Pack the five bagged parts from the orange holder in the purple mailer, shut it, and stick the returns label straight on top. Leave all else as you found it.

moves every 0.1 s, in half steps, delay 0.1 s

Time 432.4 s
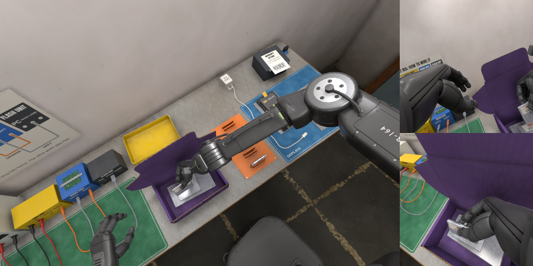C565 R466669283468569435442540571003t513529605i521544605m503545605r490544602l478542592e561601313 L439633253512578561546550427027t513480605i518441606m503441605r490440602l477438592e451598136

R503538500
R503558500e487530484
R503564500
R503556500
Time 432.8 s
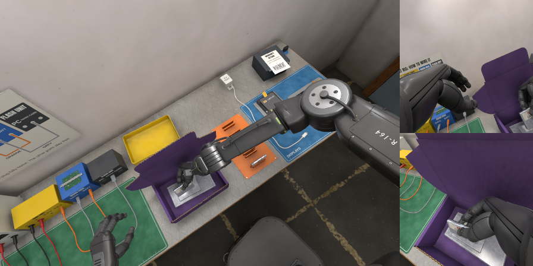C565 R466677283468569435442540571003t513529605i521544605m503545605r490544602l478542592e560604312 L439633253512578561546550427027t513480605i518441606m503441605r490440602l477438592e451598135

R504542499
R503524500
hold
hold
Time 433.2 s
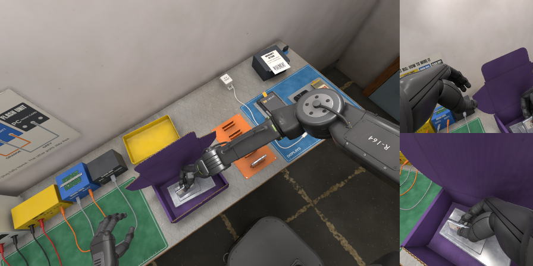C565 R466684283468569435442540571003t513529605i521544605m503545605r490544602l478542592e559609310 L439633253512578561546550427027t513480605i518441606m503441605r490440602l477438592e451598136

R503498500t502525489i496486493m501496498
hold
Rt502519493i498489496m501497499
Rt501505499i504495499m500499500r500501500l500501500
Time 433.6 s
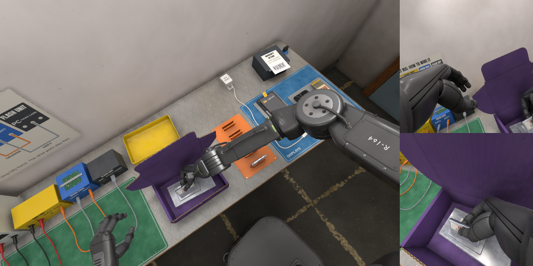C565 R466684283468569435442540571002t512530604i514546606m504545605r490543601l479541592e559610309 L439633253512578561546550427027t513480605i518441606m503441605r490440602l477438592e451598136

Rt501498501i504498500m499500500
Rt500498500i502499499m499501499r500502500l499502500
Rt500498499i501501499m500502499r500503500l500503500
Rt500498499i501502499m500503500r500503500l500504500
